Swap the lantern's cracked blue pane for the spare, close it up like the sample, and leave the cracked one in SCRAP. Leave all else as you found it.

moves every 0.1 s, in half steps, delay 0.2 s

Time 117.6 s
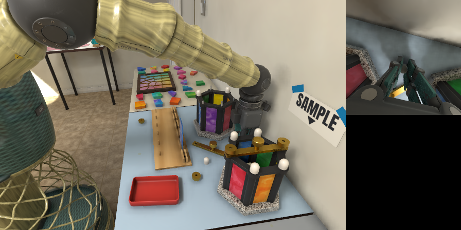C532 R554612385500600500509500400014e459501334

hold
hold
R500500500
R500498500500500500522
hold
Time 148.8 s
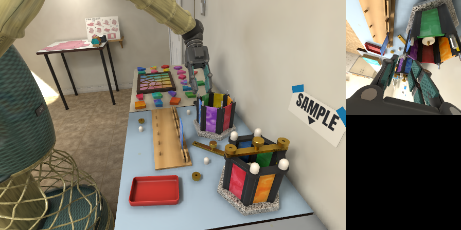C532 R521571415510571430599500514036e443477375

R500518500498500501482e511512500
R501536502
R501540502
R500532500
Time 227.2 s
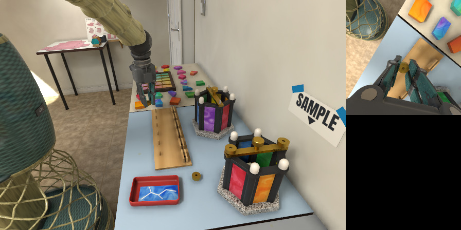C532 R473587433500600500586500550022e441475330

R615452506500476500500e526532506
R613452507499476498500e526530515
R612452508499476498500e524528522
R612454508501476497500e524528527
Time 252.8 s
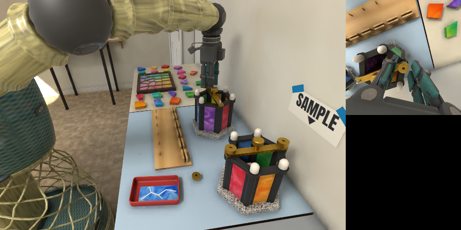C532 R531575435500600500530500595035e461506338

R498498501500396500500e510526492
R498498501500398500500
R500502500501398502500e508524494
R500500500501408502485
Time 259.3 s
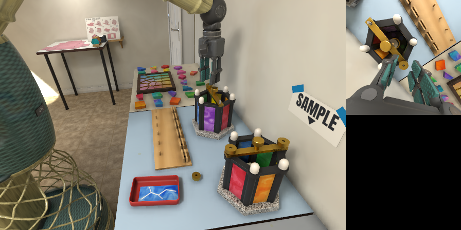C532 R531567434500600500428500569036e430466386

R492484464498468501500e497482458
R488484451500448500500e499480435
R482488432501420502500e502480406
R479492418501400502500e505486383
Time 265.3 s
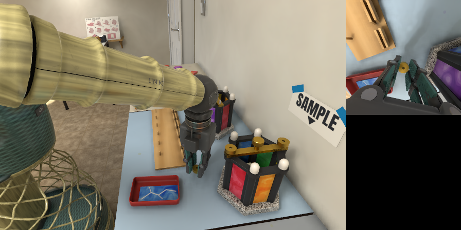C532 R512603355500600500589500455022e432496281

R506476515500490500500
R508472520500484500500
R513468527500462500500
R516464532500436500500e515510509
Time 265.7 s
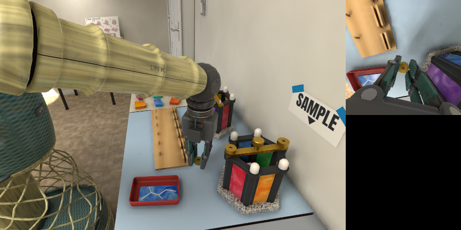C532 R514597358500600500594500465022e432495282

R518462538500414500500e519516509
R521462541500406500500e521516515
R520464544500416500500
R520466544500428500500
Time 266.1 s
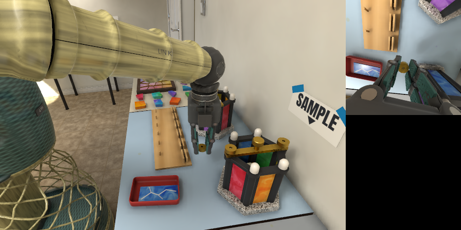C532 R517590365500600500599500515022e436497285

R520468544501436502500
R520468542503440501500e522508526
R520468544502440499500e521510524
R520470542500442500500e522510528
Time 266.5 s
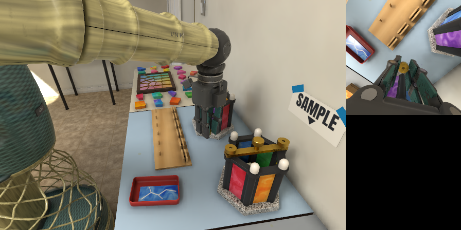C532 R522583374499600500577501563022e441498291

R519470540500446500500
R519472540500446500500
R517474536500448500500
R516474534502448499500
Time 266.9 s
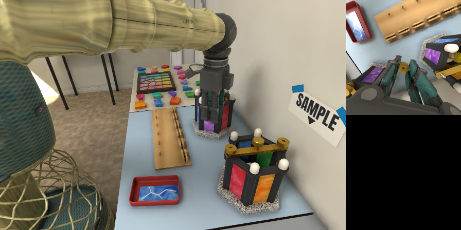C532 R526576383499600500544500590022e446499298

R516476532502442499500e517512521
R516476534500434500500e518516523
R517480536500418500500e520516528
R519480540500406500500e520518528
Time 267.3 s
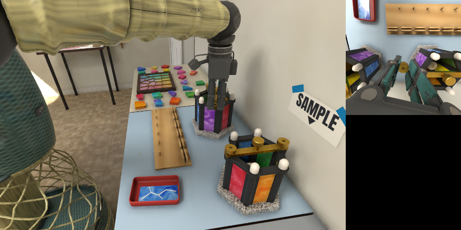C532 R530570391500600500496500600022e450501304

R517482536500426500500
R516486532502462499500
R511492526500484500500
R507496517500492500500
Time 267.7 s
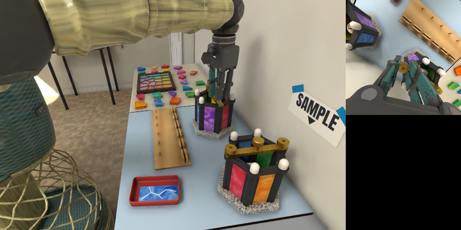C532 R534566398500600500448500586022e454504310

R505500511500494500500
R504504509502494499500
R503508507501492497500
R503512507499488498500
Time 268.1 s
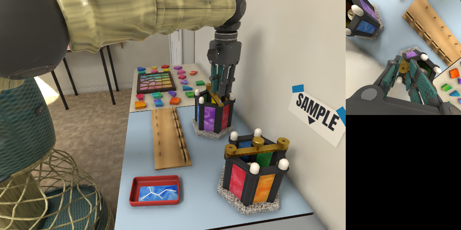C532 R536566401499600500443500582022e455504313

R502514504500490500500
R501514502500494500500
R500508500
R498502501
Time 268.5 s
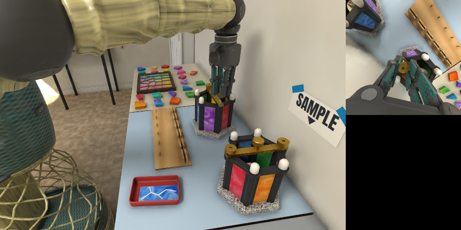C532 R536569403500600500437500578022e456506314

hold
hold
hold
hold
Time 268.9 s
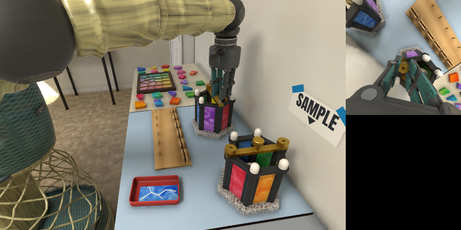C532 R536570403500600500437500577022e456506314

hold
R498508501
R498516501501498502500
R500516500501496502500
R500512500500494500500e505514496
R498512501
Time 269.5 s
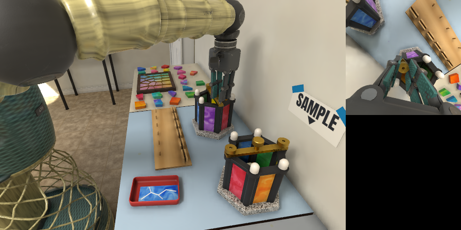C532 R536572403500600500436499576022e456507313

R498512501500498500500
R500508500500498500500
hold
hold
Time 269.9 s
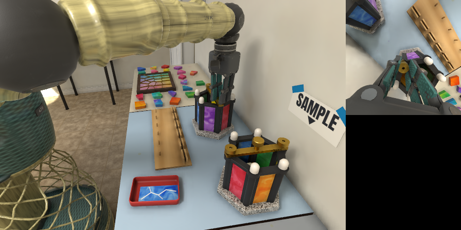C532 R536574402500600500434500575022e457508313

R500508500500544500500
R500508500500586500500e495482509
R500508500498602501500e494480511
R500508500498604501500e494478511
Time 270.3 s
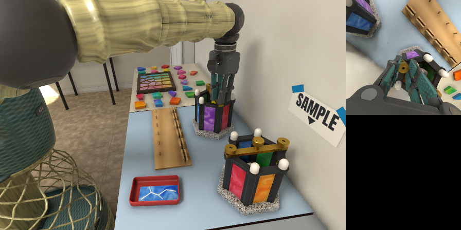C532 R536574402500600500460500592022e456506314

R498508501497606499500e493474514
R499508503497608499500e492472516
R500508500498610501500e492472516
R500508500498610501500e491470519
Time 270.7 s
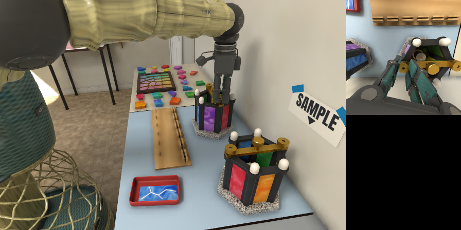C532 R536574403500600500536500593022e454501316

R500508500498610501500e490468522
R500508500498610501500e488468522
R498508501497610499500e488468524
R500508500497608499500e487468527
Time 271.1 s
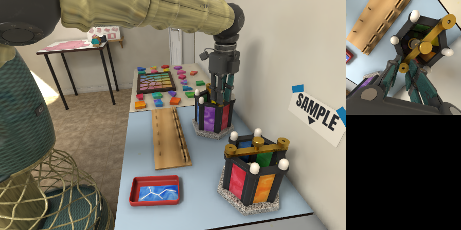C532 R536574403500600501593500537022e452494320

R500508500498608501500e489468531
R500506500498612501500e488466533
R500506500498614501500
R500506500498614501500e484464539
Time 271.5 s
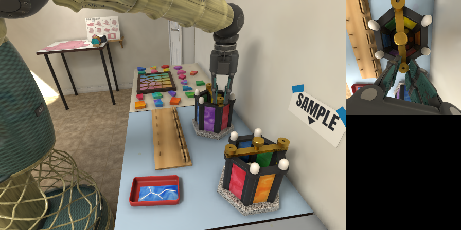C532 R536574403500600500591500458022e449487326

R500506500497614499500
R500506500497614499500e483464546
R500506500498616501500
R500506500498616501500
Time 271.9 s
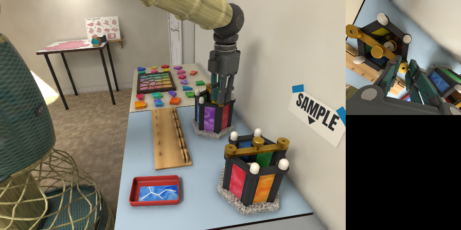C532 R536574403500600501528501404022e445479334

R500506500497618499500e479466559
R500506500497620499500
R500506500498620501500
R500504500498620501500e480474571
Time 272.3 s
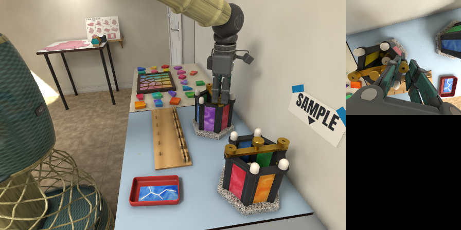C532 R536574403500600501444501417022e440471346

R500504500498622501500
R500504500498620501500e478482576
R500504500496620500500
R500504500496620502500e479490580
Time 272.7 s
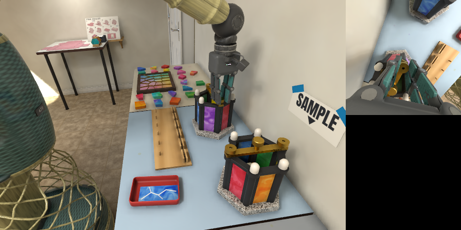C532 R536574403500600501400500503022e435466361

R501504502498620501500
R500504500497620499500e480500582
R500502500497620499500
R501502502497602499500
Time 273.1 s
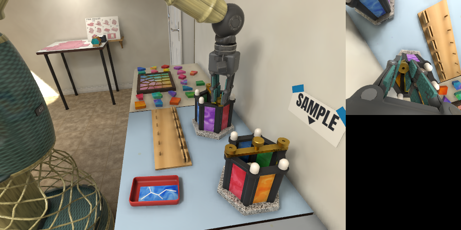C532 R536574403500600501431499572022e431464377

R501502502497556499500
hold
hold
R500502500500500500512
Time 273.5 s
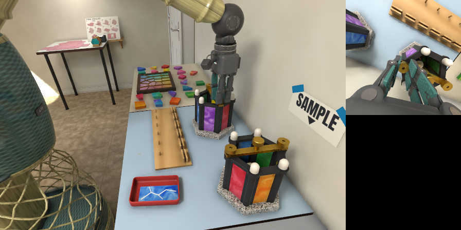C532 R536575403500600500471500596022e429465387

hold
hold
hold
hold
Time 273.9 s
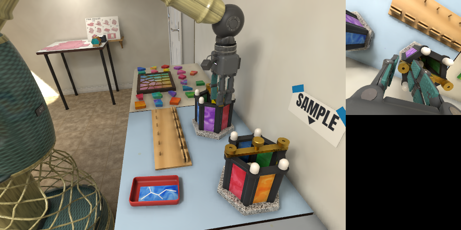C532 R536575403500600500471499596034e429465387

hold
R500500500500450500500e508496466
R498500501500402500500
R499500498500384500500e521496420
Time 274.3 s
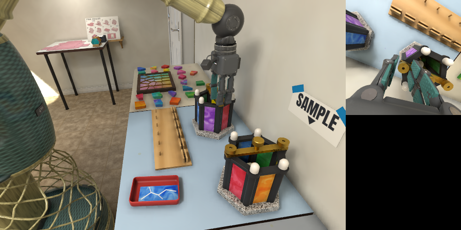C532 R536575403500600500458500591034e429465384

R500500500500382500500
R500498500500380500500
R500500500501380502500e523512421
R500500500501382502500
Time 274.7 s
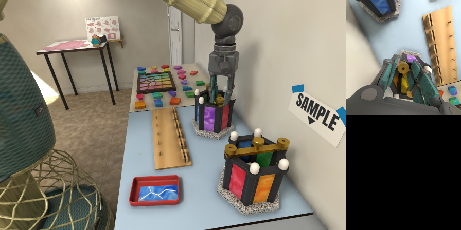C532 R536575403500600500403500524034e433465368

R502502499501382502500e525520425
R498500501501382502500
R498498501501382502500e525528429
R500500500501382502500
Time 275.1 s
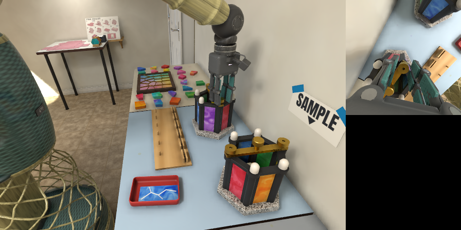C532 R536575403500600500420500439034e438469352

R502500499503382501500
R498500501501384502500e521534441
R498500501500386500500
R500502500500388500500
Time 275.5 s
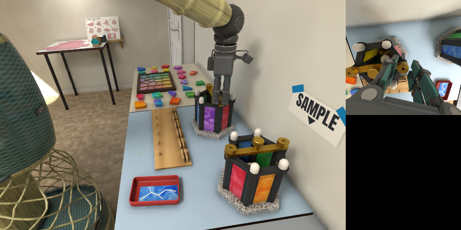C532 R536574403500600500497500400034e443476339

R501500502501388502500e520538455
R499500503501386502500
R500500500501386502500
R498500501501388502500e515540463
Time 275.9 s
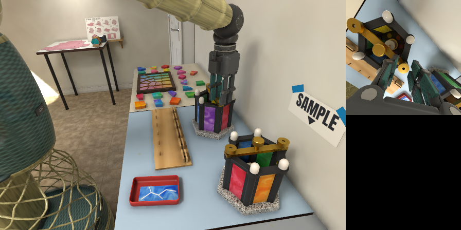C532 R536574403500600500573500432034e448483329

R499498503503392501500
R500500500503394501500
R500500500500392500500e513534475
R498500501500392500500
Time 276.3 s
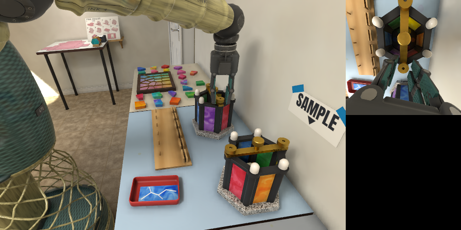C532 R536574403500600500600500508034e451491322

R498500501501392502500
R500500500501392502500e511532480
R501500502500392500500
R501500502502392499500e510532483
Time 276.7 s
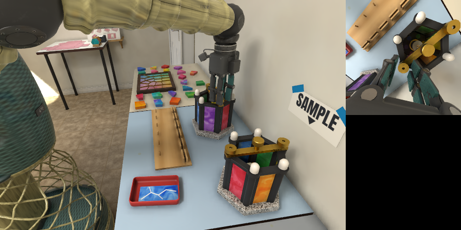C532 R536574403500600500563501578034e453498318

R498500501501394502500
R497498499501396502500e509530485
R499498503500398500500
R501500502500396500500e508528488
